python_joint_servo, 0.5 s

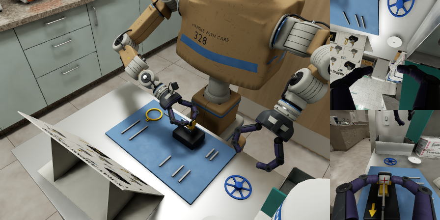R joints 48 23 -69 102 -33 -1 138, 338 98 114, 2 95 -32, 100 -1 3, 25, tips 0 -22 131, 0 20 131. L joints 121 74 -104 133 -66 -15 70, 436 347 219, 66 -14 -74, -11 95 -28, 49, tips 0 33 130, 0 -33 130. Torso joints 518. Base. Camera 864 452 768, -53 -49 -69, -68 74 0
right.servo_j([0.839, 0.402, -1.200, 1.777, -0.580, -0.013, 2.414])
right.gripper.move(0.025)
right.move_thumb(0.000, -0.022, 0.131)
right.move_index(0.000, 0.020, 0.131)
left.servo_j([2.103, 1.290, -1.811, 2.321, -1.155, -0.262, 1.227])
left.gripper.move(0.049)
left.move_thumb(0.000, 0.033, 0.130)
left.move_index(0.000, -0.033, 0.130)
torso.move(0.518)
base.move(0.000, 0.000, 0.000)

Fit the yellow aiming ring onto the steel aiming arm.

right.servo_j([0.840, 0.405, -1.198, 1.783, -0.582, -0.014, 2.418])
right.gripper.move(0.042)
right.move_thumb(0.000, -0.029, 0.130)
right.move_index(0.000, 0.029, 0.131)
left.move_index(0.000, -0.032, 0.130)
